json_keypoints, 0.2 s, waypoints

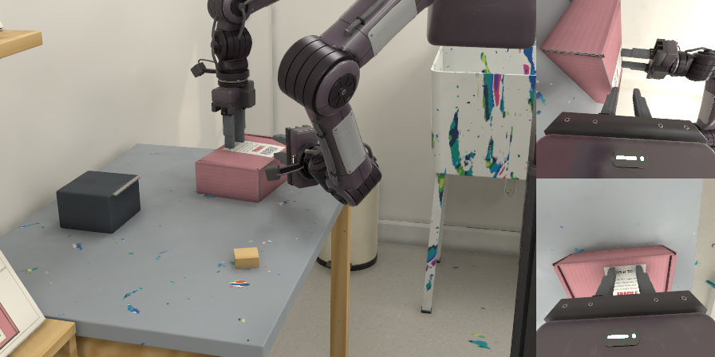R 548 -35 83, 1 0 -100, -9 -100 0, 36. L 422 32 98, 71 -70 -8, 5 -6 100, 26. Base. Camera -66 1453 576, 32 -88 -34, -94 -33 -2
{"right": {"points": [547.8, -34.5, 203.5, 550.9, -7.2, 83.3, 545.9, -63.0, 83.6]}, "left": {"points": [337.6, 116.3, 107.7, 423.6, 30.6, 121.4, 421.1, 33.1, 75.4]}, "base": [0.0, 0.0, 0.000]}

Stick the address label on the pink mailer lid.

{"right": {"points": [517.3, -32.5, 203.5, 520.6, -5.3, 83.3, 515.5, -61.1, 83.6]}, "left": {"points": [270.7, 156.2, 139.2, 356.6, 70.2, 151.4, 353.7, 73.1, 105.4]}, "base": [-0.2, 0.1, 0.000]}
